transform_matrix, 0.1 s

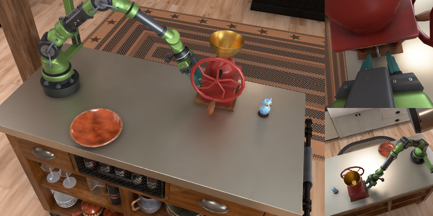R 587 173 66, 57 0 -82, 0 -100 0, 43. Camera 788 -896 927, -23 68 -69, 94 33 1
matrix: 0.822 -0.001 0.569 0.587 -0.002 -1.000 0.001 0.173 0.569 -0.002 -0.822 0.066; gripper: 0.043

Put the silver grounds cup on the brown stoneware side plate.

matrix: 0.821 0.000 0.571 0.592 -0.002 -1.000 0.002 0.173 0.571 -0.002 -0.821 0.057
